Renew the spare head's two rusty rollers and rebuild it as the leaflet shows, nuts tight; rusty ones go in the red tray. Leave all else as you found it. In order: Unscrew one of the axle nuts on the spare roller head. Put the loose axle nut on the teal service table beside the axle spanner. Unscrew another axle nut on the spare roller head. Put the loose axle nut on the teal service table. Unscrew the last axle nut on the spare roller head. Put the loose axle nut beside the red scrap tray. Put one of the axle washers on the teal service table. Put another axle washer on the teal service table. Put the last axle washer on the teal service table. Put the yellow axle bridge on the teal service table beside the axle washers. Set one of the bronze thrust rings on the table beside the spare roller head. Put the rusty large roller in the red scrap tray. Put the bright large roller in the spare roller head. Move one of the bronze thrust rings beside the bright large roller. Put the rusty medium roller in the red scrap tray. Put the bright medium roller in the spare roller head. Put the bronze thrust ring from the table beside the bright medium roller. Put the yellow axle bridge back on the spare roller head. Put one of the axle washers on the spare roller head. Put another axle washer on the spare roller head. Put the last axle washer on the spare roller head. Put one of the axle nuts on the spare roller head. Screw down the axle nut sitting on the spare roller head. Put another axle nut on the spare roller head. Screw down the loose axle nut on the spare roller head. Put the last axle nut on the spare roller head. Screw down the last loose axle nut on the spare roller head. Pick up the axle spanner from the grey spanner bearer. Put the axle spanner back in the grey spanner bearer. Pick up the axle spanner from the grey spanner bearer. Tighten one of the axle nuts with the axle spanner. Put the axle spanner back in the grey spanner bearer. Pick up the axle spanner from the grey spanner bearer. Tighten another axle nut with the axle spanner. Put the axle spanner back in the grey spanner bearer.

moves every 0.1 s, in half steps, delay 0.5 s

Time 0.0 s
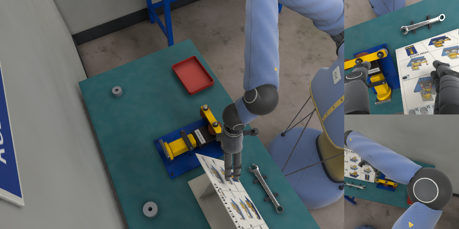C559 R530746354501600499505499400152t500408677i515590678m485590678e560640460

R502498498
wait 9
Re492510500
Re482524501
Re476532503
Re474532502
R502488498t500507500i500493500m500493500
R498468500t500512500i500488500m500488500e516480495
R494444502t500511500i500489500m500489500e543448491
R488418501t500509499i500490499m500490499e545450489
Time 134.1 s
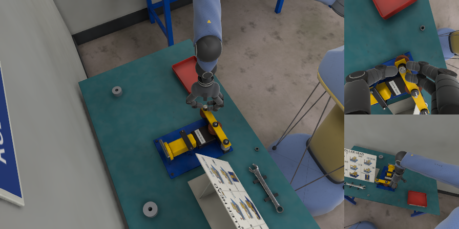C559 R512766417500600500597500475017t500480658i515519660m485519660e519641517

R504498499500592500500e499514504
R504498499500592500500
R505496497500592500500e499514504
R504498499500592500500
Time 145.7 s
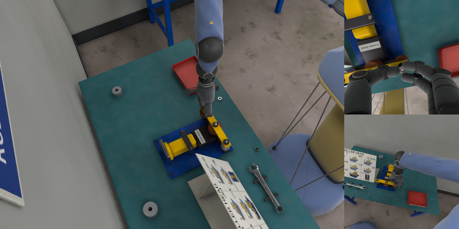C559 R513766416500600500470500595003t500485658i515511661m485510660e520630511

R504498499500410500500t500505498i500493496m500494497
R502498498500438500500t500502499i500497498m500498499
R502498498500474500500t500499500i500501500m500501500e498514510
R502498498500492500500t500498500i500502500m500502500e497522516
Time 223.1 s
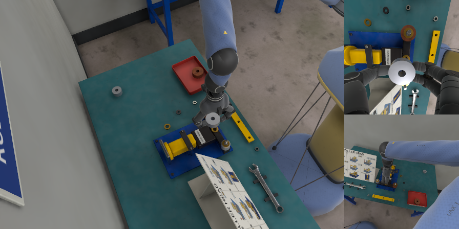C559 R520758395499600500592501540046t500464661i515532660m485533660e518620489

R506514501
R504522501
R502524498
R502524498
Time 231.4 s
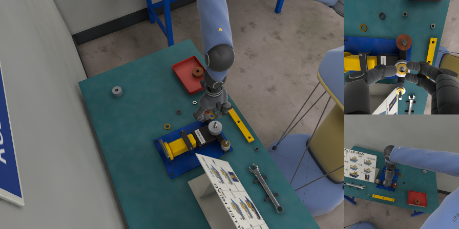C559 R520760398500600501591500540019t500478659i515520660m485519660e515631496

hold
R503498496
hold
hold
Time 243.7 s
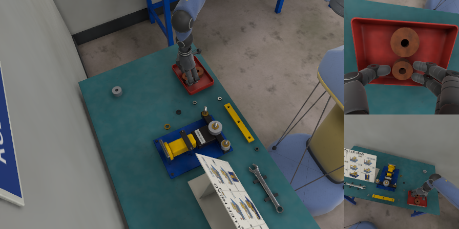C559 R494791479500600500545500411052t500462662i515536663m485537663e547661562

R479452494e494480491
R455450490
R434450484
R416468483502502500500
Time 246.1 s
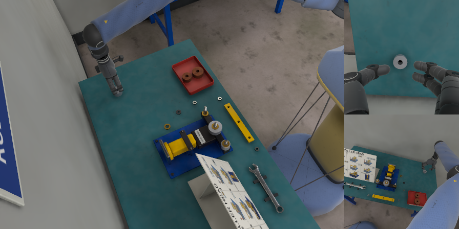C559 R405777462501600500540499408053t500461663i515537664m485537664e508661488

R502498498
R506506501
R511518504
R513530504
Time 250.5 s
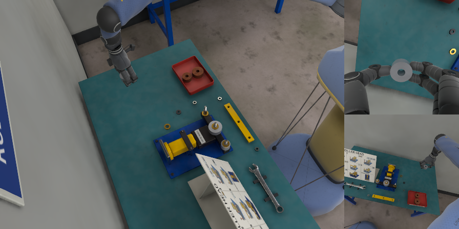C559 R430755453499600501567501426036t500467659i515526660m485525660e518640513

R604496453498452498500e508492512
R603496455498452498500e507492507
R603496455500454498500e504492503
R603496455500454498500e500494498
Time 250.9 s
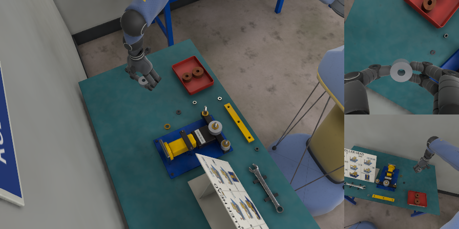C559 R452755443499600501589501454036t500467659i515526660m485525660e522636520

R603496455499454496500e499492492
R603496455499452496500
R603498455500454498500
R601502457500458498500
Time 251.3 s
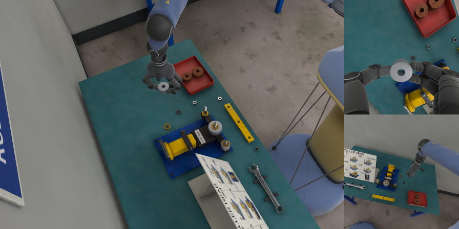C559 R475755433498600501599502488036t500467659i515526660m485525660e525633523

R592510459498464498500e490498476
R571518468498478498500
R544522479
R522514490
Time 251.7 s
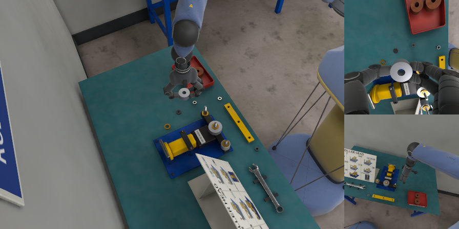C559 R497755423499600501597501524036t500467659i515526660m485525660e524630520

hold
hold
hold
hold
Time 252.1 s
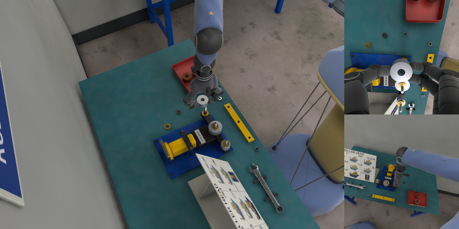C559 R512759417499600500591501541036t500467659i515526660m485525660e522630515

hold
hold
R500498498
hold
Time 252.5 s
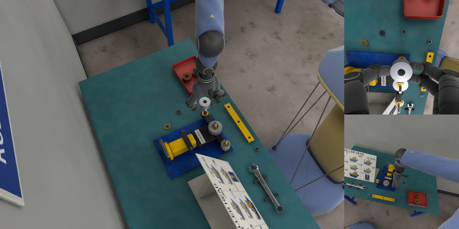C559 R512760416500600500592500540036t500467659i515526660m485525660e521631515

hold
hold
R507504497
R509512497
R506520499t500511496i500488495m500488495
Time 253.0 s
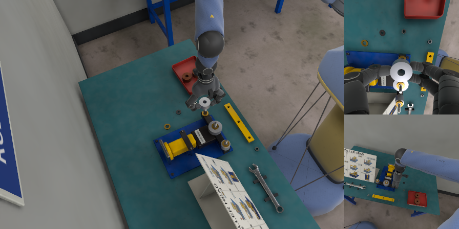C559 R512760416500600500592500540036t500467659i515526660m485525660e521631515

R504524499
R504524499
R504522499
R502518498
R502514498e497512495
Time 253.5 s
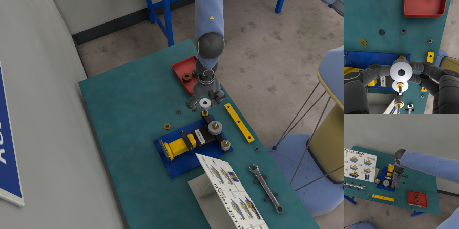C559 R513763416500600500592500540036t500467659i515526660m485525660e520633514

R502506498e499506496
Re501504504
hold
hold
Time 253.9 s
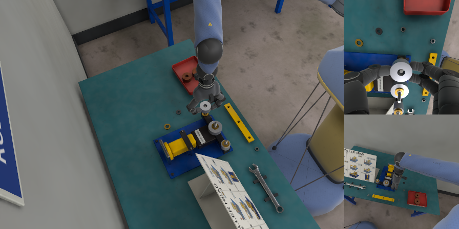C559 R513769416500600500592500540036t500467659i515526660m485525660e519637513

R502508498
R502520498
R502526498
R502522498
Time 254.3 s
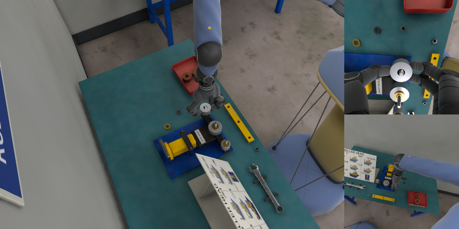C559 R513771416500600500592500540036t500467659i515526660m485525660e519637512

R502510498
R502500498
hold
hold
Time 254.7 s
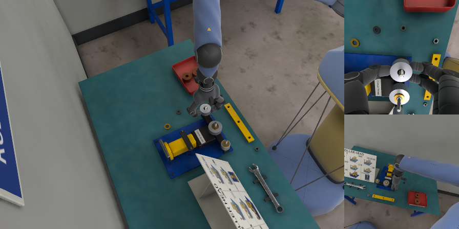C559 R513775416500600500592500540036t500467659i515526660m485525660e518640512

Rt500506498i500494497m500494497
R502492498t500500499i500499500m500499500
R502490498t500498500i500501500m500501500
R502490498t500497500i500503500m500503500
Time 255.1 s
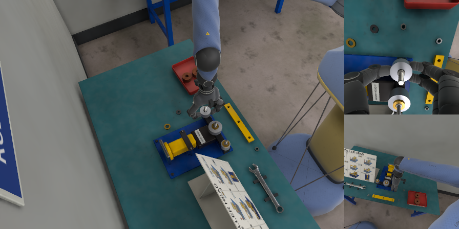C559 R513777416500600500592500540036t500467659i515526660m485525660e517641511

R502492498t500497500i500504500m500504500
Rt500495502i500509502m500511502
Rt500497502i500508503m500510503
Rt500499502i500506503
R502496498t500507498i500497498m500498498
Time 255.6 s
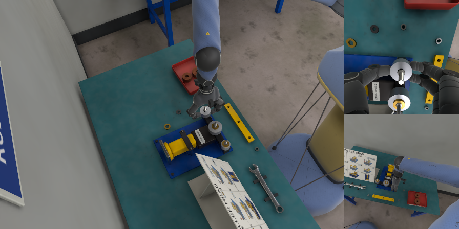C559 R513777416500600500592500540040t500465660i515528661m485526661e517641512

R502482498t500508497i500495497m500495497
R504468499e507480505
R504458501t500498500i500497499m500497499
R502452498t500495502i500495500m500495500
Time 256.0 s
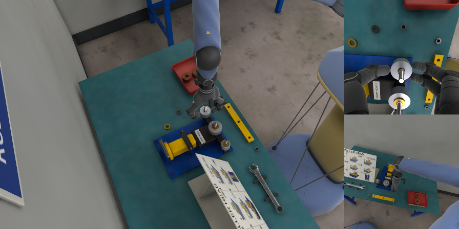C559 R513776416500600500592500540053t500461661i515536663m485535663e517641512

R502454498i500495500m500495500
R498456500t500501499i500498499m500498499
R485462495t500503498i500498500m500498500
R467466492t500505498
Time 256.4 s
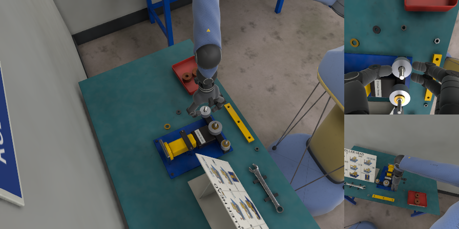C559 R513772416500600500592500540042t500468659i515532660m485532660e519637513

R441474488e499486484
R422484484t500503500
R412492480t500506498i500496498m500496498
R410498480t500503500i500499500m500499500
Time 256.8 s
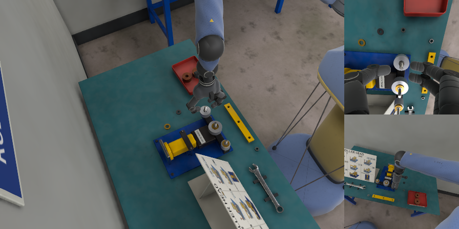C559 R512762416500600500592501540041t500464660i515528660m485528660e521632514

R412506482t500503499i500498499m500498499e485508461
R416520483t500500501i500502501m500502501
R429542486
R447566489
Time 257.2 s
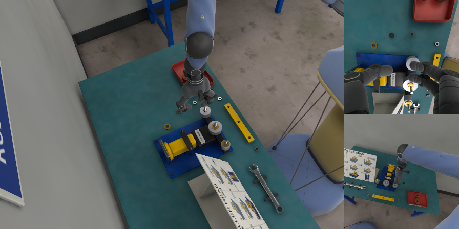C559 R498758413501600500592500540036t500469659i515527660m485527660e520630510

R465578492
R481580495e482548476
R490566496e485540479
R496546497e490532488
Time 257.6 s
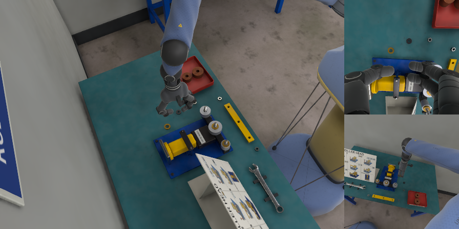C559 R478762410501600500592499540031t500472658i515526660m485525660e516634501

R500522498
R502506500
hold
hold
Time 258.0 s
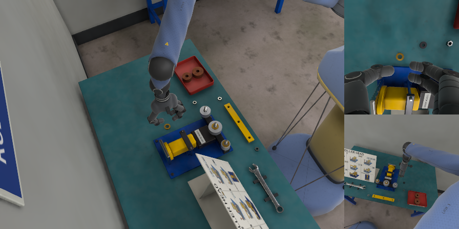C559 R470779408501600500591499540032t500472659i515527660m485526660e512643495

R500512502t500504500i500496500m500497500
R497528506t500502500i500499500m500499500
R495536505t500503500i500497500m500497500
R497536504i500499500m500499500e494540501
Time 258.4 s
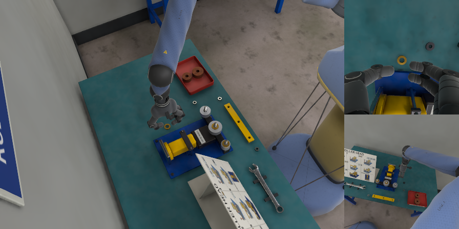C559 R469784408500600500592500540032t500472659i515527660m485526660e511645495

R502532502t500503499i500498499m500498499e495546507
R502522502t500499500i500499500m500499500e495542503
R502510500t500501499i500498499m500498499e497528504
Rt500499500i500499500m500499500e498512498
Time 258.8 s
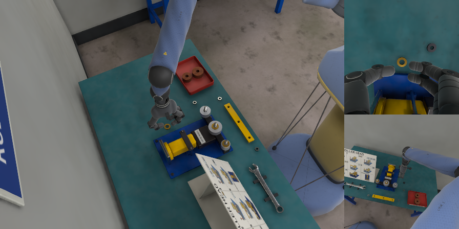C559 R469788409500600500592500540028t500474659i515525660m485525660e510649494

Rt500502499i500498499m500498499
Rt500503501i500497501m500497501
Rt500504501i500496501m500496501
Rt500504501i500496501m500496501
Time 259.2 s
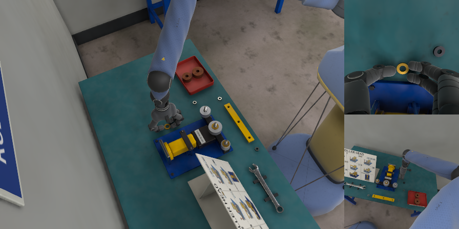C559 R468795410500600500592500540026t500475658i515523660m485523660e510656496

Rt500504500i500495500m500495500
Rt500500499i500499499m500499499
Rt500502498i500497498m500498498
Rm500497498
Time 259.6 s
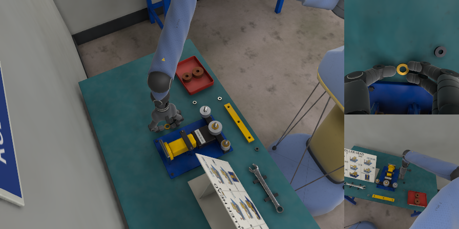C559 R468795410500600500592500540021t500477658i515521660m485521660e510655496

R502498498
Rt500504499i500496499m500496499
hold
Ri500496498
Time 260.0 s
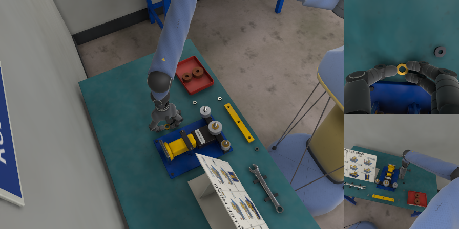C559 R468795410500600500592500540019t500478659i515520661m485520661e510655496

R502496498
R502486498
R502474498
R506458499
R512444500
R516422501
